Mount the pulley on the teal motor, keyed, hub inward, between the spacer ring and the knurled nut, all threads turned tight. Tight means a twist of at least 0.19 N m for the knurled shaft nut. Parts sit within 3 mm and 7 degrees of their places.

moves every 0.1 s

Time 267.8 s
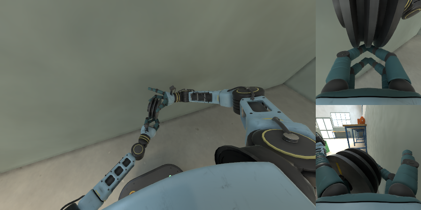C552 R493616349403491476476502597112t519407614i519580625m481516629r481475630e586575314 L497645335534515593594500466000t518503630i519493630m481495630r481505630e436617223 E478552

L499494497 B471516545
B465519556
B459521565
B454523572
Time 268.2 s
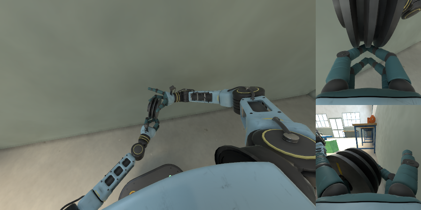C552 R493615349403491476475502597112t519407614i519580625m481516629r481475630e587575315 L497645335534514593594500466000t518503630i519493630m481495630r481505630e436617223 E478552

R499496497498500500500 B451525576
B450526578
B450525578
B452524575
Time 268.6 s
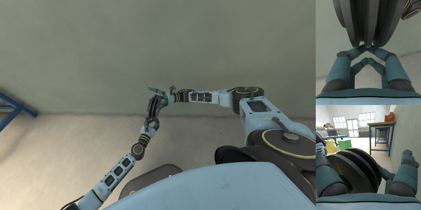C552 R493615349404491475475502597112t519407614i519580625m481516629r481475630e587575315 L497645336534514593594500466000t518503630i519493630m481495630r481505630e436617224 E478552

B456522569
R500496498498501500500 B461520560
B468517550
B476513539
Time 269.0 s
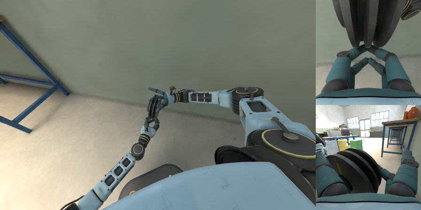C552 R493615350403490476476502597112t519407614i519580625m481516629r481474630e587576315 L497645336534514593594500466000t518503630i519493630m481495630r481505630e436617224 E478552

B484509526
B492504513
R500496499499500500500 B500502507
B505504511
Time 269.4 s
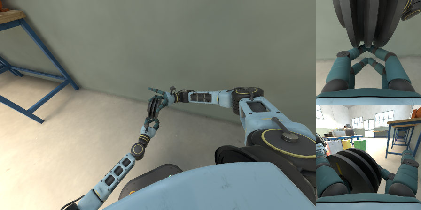C552 R493615350403489476476502597112t519407614i519580625m481516629r481474630e586576315 L497645336534514593594500466000t518503630i519493630m481495630r481505630e436617224 E478552

B508508521
B511512533
B513516543
B516519551
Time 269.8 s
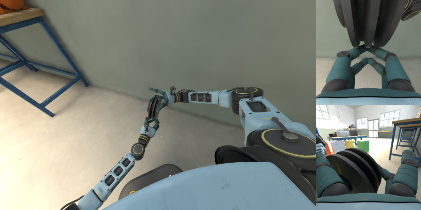C552 R493615349404489476476502597112t519407614i519580625m481516629r481474630e586576315 L497645336534514593594500466000t518503630i519493630m481495630r481505630e435617224 E478552

R498496497 B519522559
B521524566
B522527572
R498495497499500500500 B524529577
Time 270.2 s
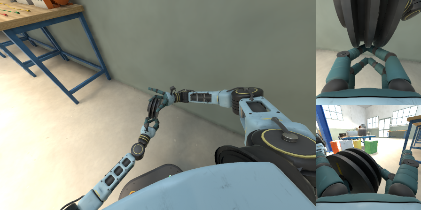C552 R493615349404489476476502597112t519407614i519580625m481516629r481474630e586576315 L497645336534514593594500466000t518503630i519493630m481495630r481505630e436617223 E478552

B525530580
B525531583
B525531584
R498495497499500500500 B526531583
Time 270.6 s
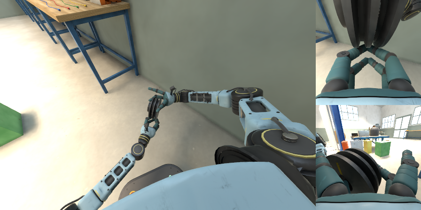C552 R493615349404489476475502597112t519407614i519580625m481516629r481474630e586576315 L497645336534514593594500466000t518503630i519493630m481495630r481505630e436617223 E478552

R498496497 B525530581
R499496497499501501500 B524530578
B523528574
B522525568
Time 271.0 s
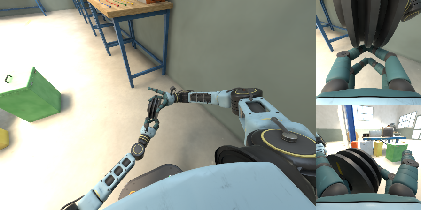C552 R493615349404488476476501597112t519407614i519580625m481516629r481474630e586576315 L497645336534514593594500466000t518503629i519493630m481495630r481505630e436617223 E478552

R499496498499500500500 B519522562
B517520554
B515517546
B512513537
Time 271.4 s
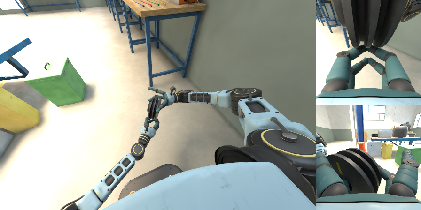C552 R493615349404487475475501597112t519407614i519580625m481516629r481474630e586576315 L497645336534514593594500466000t518503629i519493630m481495630r481505630e436617224 E478552

R500497498499501500500 B508509527
R500496497 B505506516
hold
hold
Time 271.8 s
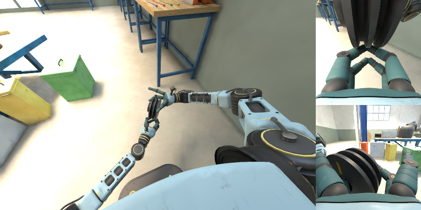C552 R493615349404487476476500597112t519407614i519580625m481516629r481474630e586577315 L497645336534514593594500466000t518503629i519493630m481495630r481505630e436617224 E478552

hold
hold
hold
R499493498498500504500 L499496498
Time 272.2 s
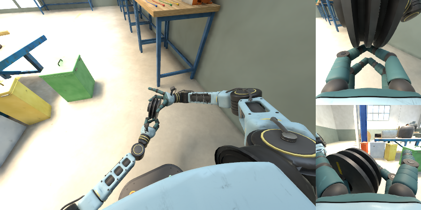C552 R493615349404487476475500597112t519407614i519580625m481516629r481474630e586577315 L497645336534514593594500466000t518503629i519493630m481495630r481505630e436617224 E478552

R499492498 L500495498
R499490498e501494500 L500493498e500497501
R498487498e503488501 L500490499e501493501
R498483498e504483500 L500486499e501488502
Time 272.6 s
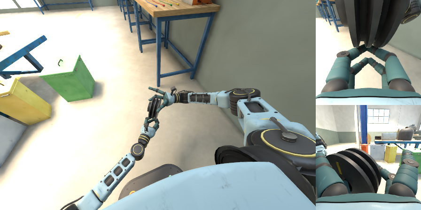C552 R493614349405483476475500597112t519406614i519580625m481516629r481474630e585577315 L497644335534514593594500466000t518503629i519493630m481495630r481505630e436617223 E478552

R498480498e503481499 L501482499500500500500e501484502
R498476498e503478499 L501478499e501480502
R498472498e504475499 L501474499e501477501
R498468498e505472499 L500471498e500476501
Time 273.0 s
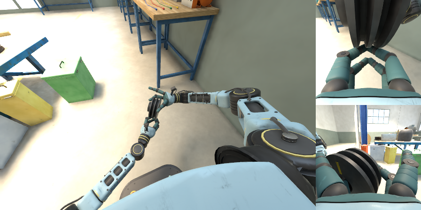C552 R493614349404483476475500597112t519406614i519580625m481516629r481474630e585577315 L497644336534514593594499466000t518503629i519493630m481495630r481505630e436617223 E478552

R498466498e506471499 L500469498e500476501
R498467498e506472499 L500470498e500476501
R498470498e504473499 L501472499e500476502
R498472498e503474499 L501474499e501476502
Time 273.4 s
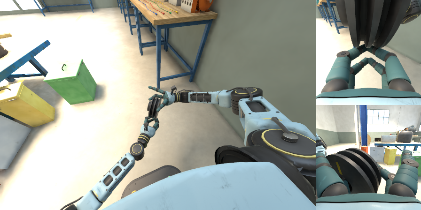C552 R493613349404483476475500597112t519406614i519580625m481516629r481474630e586576315 L497642336534514593594499466000t518503629i519493630m481495630r481505630e435617223 E478552

R498472498e503474499 L501474499e501476502
R498472498e503474499 L500474498e501476502
R498471498e503474499 L500473498e500476502
R498472498e503474499 L500474498e500476502
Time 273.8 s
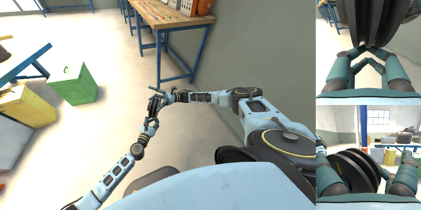C552 R493613349404483476475500597112t519406614i519580625m481516629r481474630e586576315 L497642335534514593594499466000t518503629i519493630m481495630r481505630e435617223 E478552

R498472498e503474499 L501474498e501476502
R498473497e503474499 L501475498e501476502
R498472497e503474499 L501475498e501476502
R498472497e503474499 L501474498e500476502
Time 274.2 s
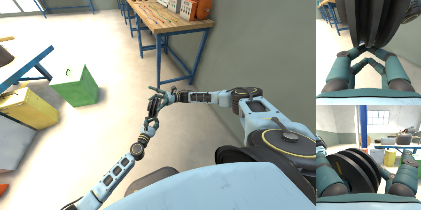C552 R493613349404483476475500597112t519406614i519580625m481516629r481474630e586576315 L497643335534514593594499466000t518503629i519493630m481495630r481505630e435617223 E478552

R498471498e503474499 L500474499e500476502
R498473498e503475499 L500475499e501476503
R498473498e503475499 L500475498e501476502
R498472497e503474499 L501474498e500476502
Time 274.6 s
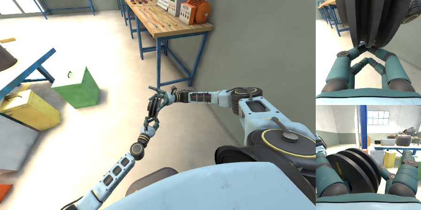C552 R493613349404483476475500597112t519406614i519580625m481516629r481474630e586576315 L497643335534514593594499466000t518503629i519493630m481495630r481505630e435617223 E478552

R498471497e504473499 L501473498e500476502
R498472497e503474499 L501474498e500476503
R498472497e503475499 L500474498e500476502
R497472498e503474499 L500474498e500476502
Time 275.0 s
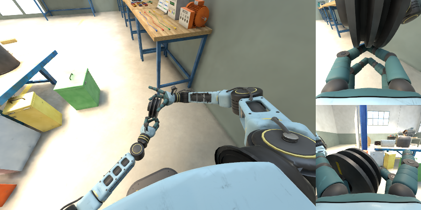C552 R493613349404483476475500597112t519406614i519580625m481516629r481474630e586576315 L497642335534514593594499466000t518503629i519493630m481495630r481505630e435617223 E478552

R497472498e502475499 L500475498e501476502
R498472497e502474499 L501474498e501476502
R498472497e503474499 L501474498e501475502
R498471497e503473499 L501473498e501475502
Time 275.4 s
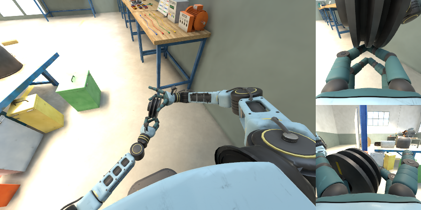C552 R493613349404483476475500597112t519406614i519580625m481516629r481474630e586576315 L497643335534514593594499466000t518503629i519493630m481495630r481505630e435617222 E478552

R498471497e503473499 L500473498e500475503
R498471497e503473499 L500473498e500475503
R498471497e503474499 L500474498e500475503
R498472497e502474499 L501474498e501475503
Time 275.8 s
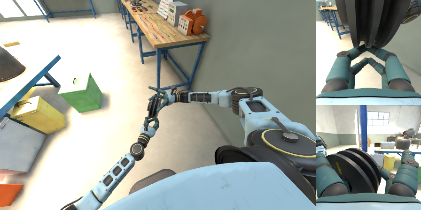C552 R493613349404483476475500597112t519406614i519580625m481516629r481474630e586576315 L497643335534514593594499466000t518503629i519493630m481495630r481505630e435617222 E478552

R498471497e503473499 L501473498e501475502
R498471497e502473500 L500473498e501475502
R497470497e503473499 L500472498e500475502
R497470497e503473499 L500473498e500475503
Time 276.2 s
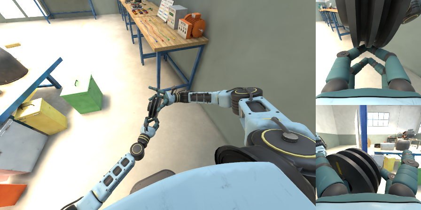C552 R493613349404483476475500597112t519406614i519580625m481516629r481474630e586576315 L497643335534514593594499466000t518503629i519493630m481495630r481505630e435617222 E478552

R498470497e503473499 L501473498e500475503
R498471497e503473499 L501473498e501475503
R498472497e502474499 L501474498e501475502
R498472497e502474499 L500474497e501475502
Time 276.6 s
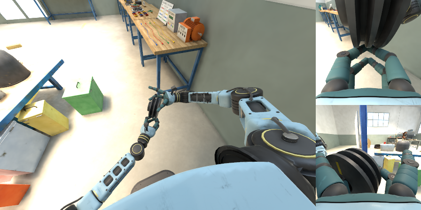C552 R493613349404483476475500597112t519406614i519580625m481516629r481474630e586576315 L497643335534514593594499466000t518503629i519493630m481495630r481505630e435617222 E478552

R498471497e503473499 L500473497e500475502
R498470497e503473499 L500473497e500475503
R498470497e503473500 L500473498e500475503
R498472497e502474500 L500474498e501475503
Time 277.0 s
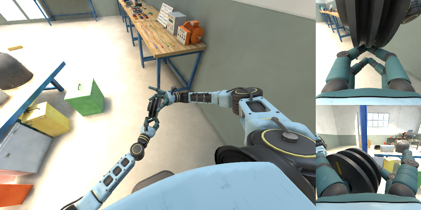C552 R493613349404483476475500597112t519406614i519580625m481516629r481474630e586576314 L497643335534514593594499466000t518503629i519493630m481495630r481505630e435617222 E478552

R497473497e501475500 L500476498e501475503
R497476497e500476500 L501478497e502475503
R498479497e500479500 L501481497e502478503
R498483497e501483499 L501485497e502483503
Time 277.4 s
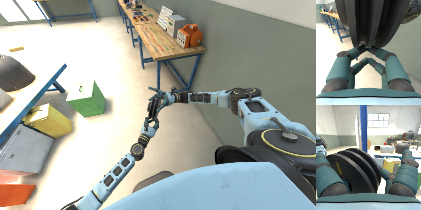C552 R493614349405483476475500597112t519406614i519580625m481516629r481473630e585576315 L497644335534514593594499466000t518503629i519493630m481495630r481505630e436617222 E478552

R498488497e500491499 Le502490504
Re500496498 L500494498
hold
hold
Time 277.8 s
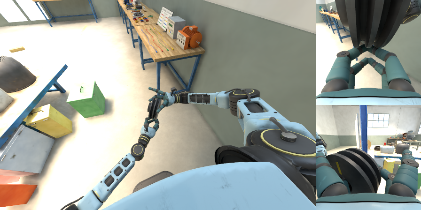C552 R493615349405483476475500597112t519406614i519580625m481516629r481473630e585577314 L497645335534514593594499466000t518503629i519493630m481495630r481505630e436617223 E478552

R498494496
R498494496
hold
L501496497
R498490497e504491500 L501492497e501495502
R498483497e504484500 L500485497e501489502
